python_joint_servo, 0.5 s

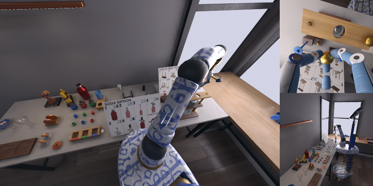R joints 64 34 -16 68 7 77 -133, 202 -527 308, -3 -3 -100, 58 81 -4, 20, tips 0 -17 146, 17 10 146, -16 9 146. Torso joints 587. Base. Camera 7 109 790, 56 -35 -75, -53 -85 0
arm.servo_j([1.124, 0.596, -0.278, 1.189, 0.119, 1.352, -2.330])
arm.gripper.move(0.020)
arm.move_thumb(0.000, -0.017, 0.146)
arm.move_index(0.017, 0.010, 0.146)
arm.move_middle(-0.016, 0.009, 0.146)
torso.move(0.587)
base.move(0.000, 0.000, 0.000)

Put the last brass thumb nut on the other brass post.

arm.servo_j([1.348, 0.625, -0.183, 1.135, 0.123, 1.328, -2.917])
arm.gripper.move(0.005)
arm.move_thumb(0.000, -0.008, 0.142)
arm.move_index(0.006, 0.004, 0.141)
arm.move_middle(-0.007, 0.003, 0.141)
